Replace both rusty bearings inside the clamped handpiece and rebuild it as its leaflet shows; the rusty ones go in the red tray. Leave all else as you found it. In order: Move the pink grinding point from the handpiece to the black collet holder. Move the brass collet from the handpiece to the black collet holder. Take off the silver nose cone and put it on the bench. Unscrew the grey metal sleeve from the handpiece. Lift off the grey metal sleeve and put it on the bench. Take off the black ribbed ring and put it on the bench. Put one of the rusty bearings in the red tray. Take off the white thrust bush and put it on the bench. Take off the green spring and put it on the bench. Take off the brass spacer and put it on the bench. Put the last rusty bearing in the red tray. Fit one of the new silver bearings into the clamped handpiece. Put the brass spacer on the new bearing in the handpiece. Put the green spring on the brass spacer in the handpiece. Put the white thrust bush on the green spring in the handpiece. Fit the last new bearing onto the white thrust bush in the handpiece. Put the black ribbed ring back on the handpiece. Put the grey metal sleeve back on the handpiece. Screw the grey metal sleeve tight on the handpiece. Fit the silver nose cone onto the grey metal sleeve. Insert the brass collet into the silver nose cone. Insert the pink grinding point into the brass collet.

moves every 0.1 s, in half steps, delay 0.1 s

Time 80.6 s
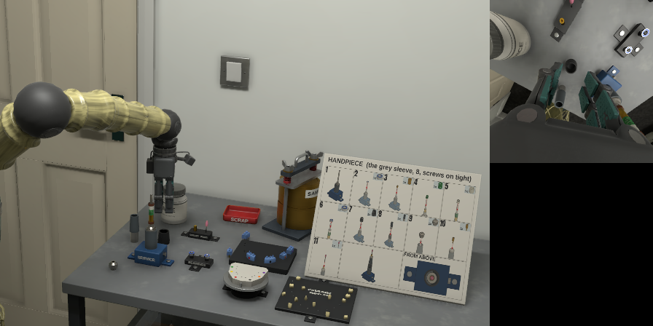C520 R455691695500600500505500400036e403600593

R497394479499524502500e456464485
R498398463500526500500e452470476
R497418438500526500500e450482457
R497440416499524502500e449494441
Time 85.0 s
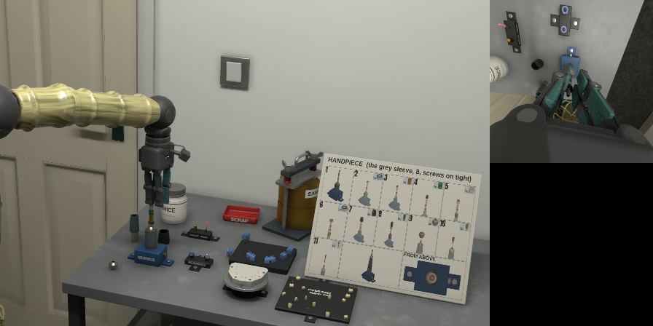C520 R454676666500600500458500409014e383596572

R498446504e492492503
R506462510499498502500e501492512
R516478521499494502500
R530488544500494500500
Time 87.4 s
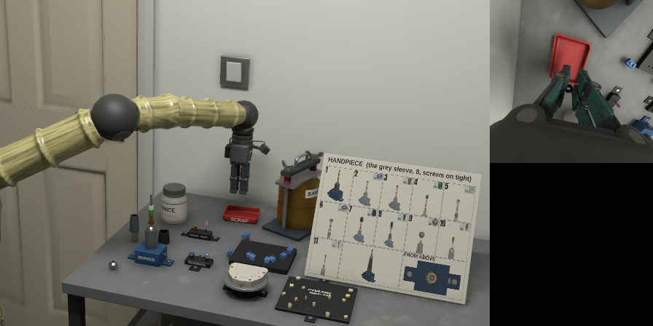C520 R508700744499600499483499402014e428621656

R506558505501494498500
R502540501
R498526499
R498512499
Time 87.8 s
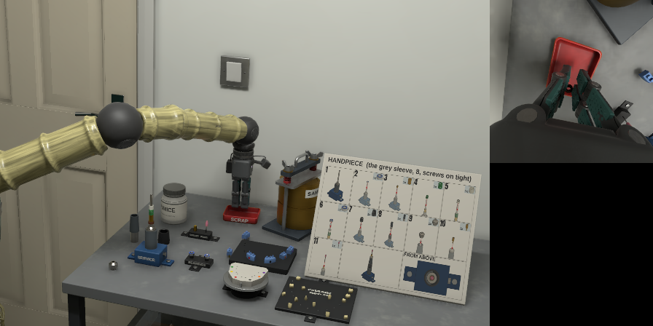C520 R509711745500600500486500401014e431626658

hold
R500500500
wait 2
R499502502
R499504502
R499508502
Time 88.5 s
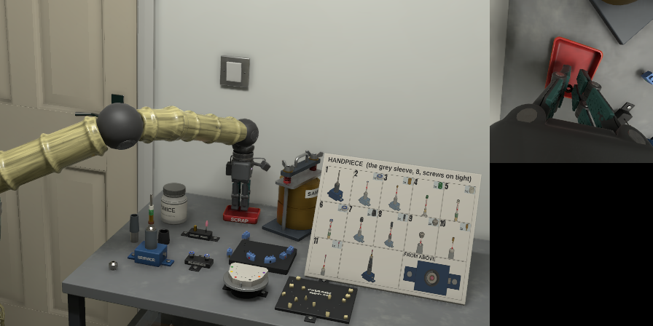C520 R509712745500600500486500401014e431627658

R500508500
R498510499e504510496
R498508499
R500510500
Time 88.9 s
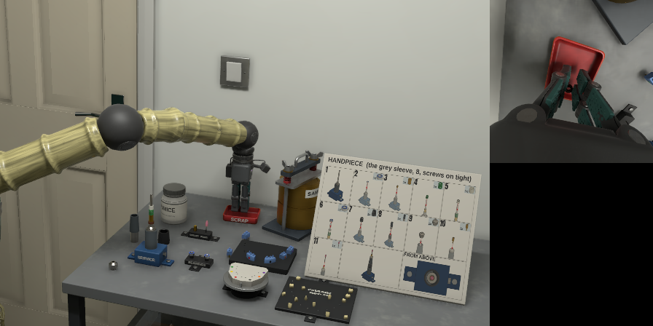C520 R509714745500600500486500401014e432628658

R499508502
R499510502
R500510500
R500510500
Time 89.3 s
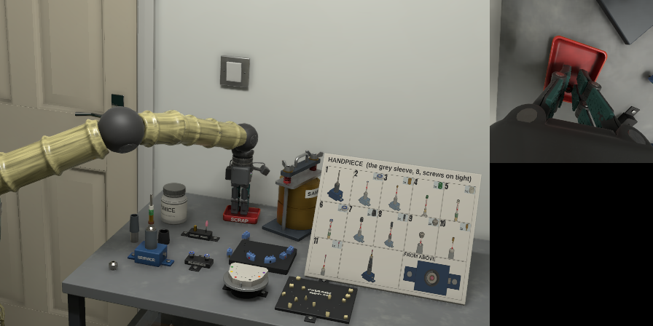C520 R509716745500600500486500401014e432629658

R497510501
R497510501
R500510500
R500500500
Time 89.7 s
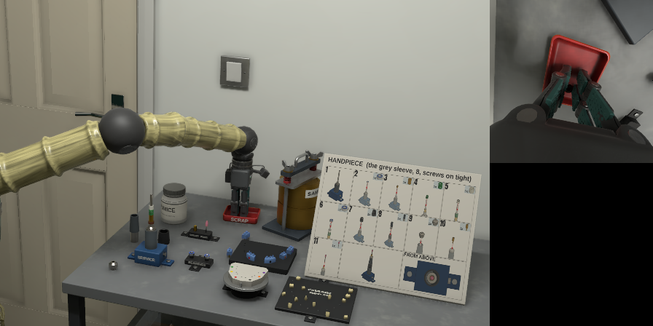C520 R509718745500600500486500401014e432630658

hold
hold
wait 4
R501502498
R501504498
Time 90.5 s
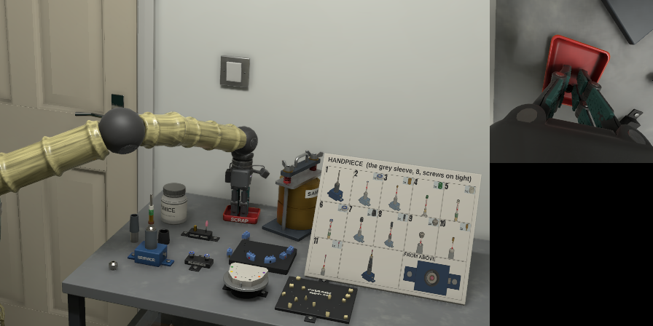C520 R509718745500600500486500401014e432630658

R501506498
R500500500
hold
hold
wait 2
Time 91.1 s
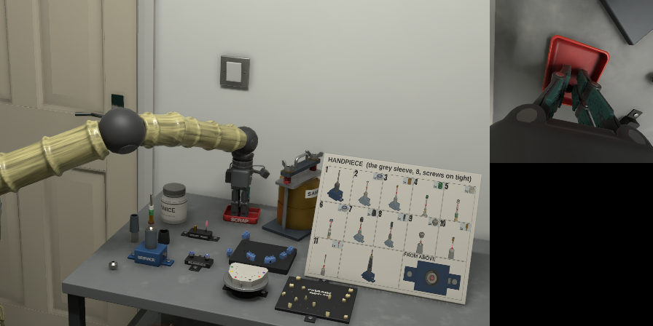C520 R509718745500600500486500401014e432630658

hold
R500500500500500500510
R500500500500500500509
hold
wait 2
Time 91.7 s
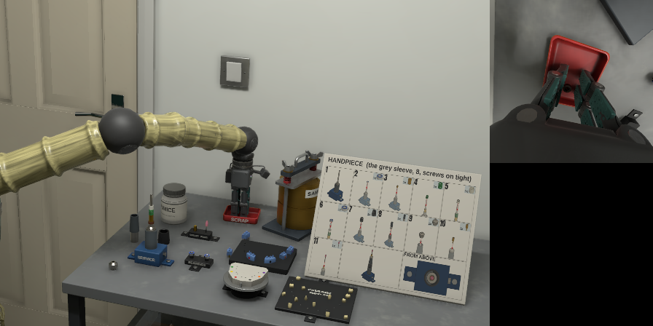C520 R509718745500600500486500401023e432630658

R500488500
R500474500
R496448498500502500500
R493426492500506500500
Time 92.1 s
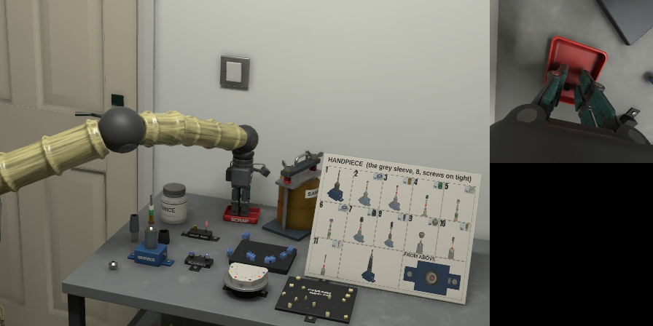C520 R509716745500600500486500401023e432629658

R488408483500508500500e480454477
R479402470500506500500e477448462
R470406456500506500500e471440450
R461410447500508500500e466436438
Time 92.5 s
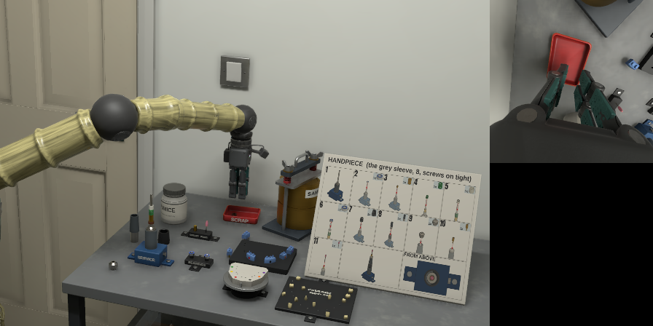C520 R506698741500600500482500402023e427619653

R455420437500508500500
R452428429499506502500
R447438422499506502500
R444446420499506502500e457454412
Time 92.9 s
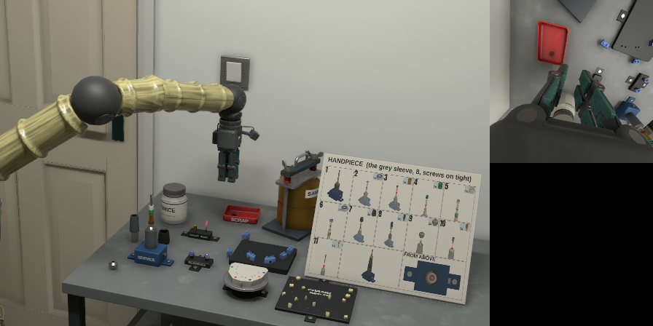C520 R497681728501600500477500403023e419605638

R441456417499506502500e457462407
R441462412501508503500e452466407
R439468412499508502500e448470407
R437472411499506502500
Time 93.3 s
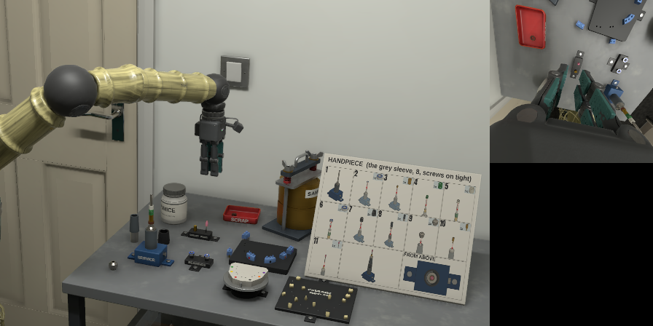C520 R485671711500600500472500404023e409595619

R437478411499506502500
R438484409499508502500e443486409
R436488408499508502500e443494407
R436492408499506502500e443500409
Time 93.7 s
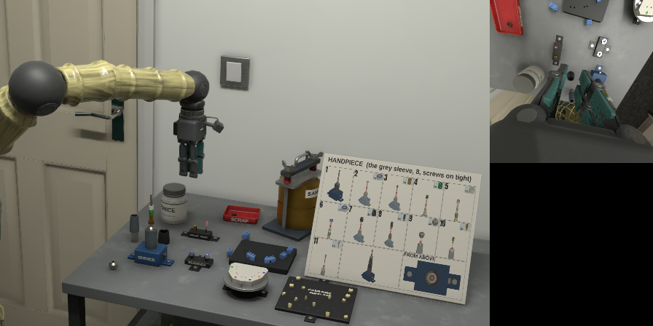C520 R472666692501600500467501406023e397591599

R440498414499506502500e444504416
R444502423499508502500e449508423
R455508437499508502500e459510439
R467512450499506502500e468510453
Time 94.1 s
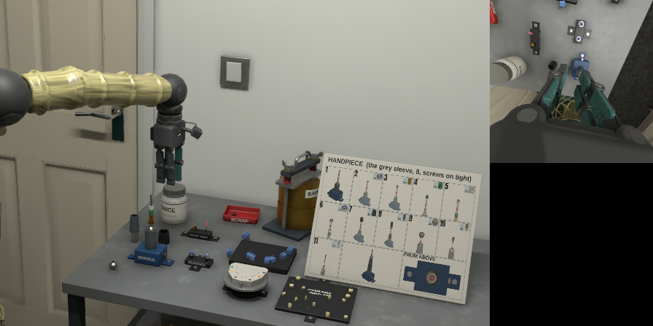C520 R459665673501600501462501408023e385591580

R478516467499504502500e481508471
R489518486497504501500e496506487
R496514498e503504499
Re502500501
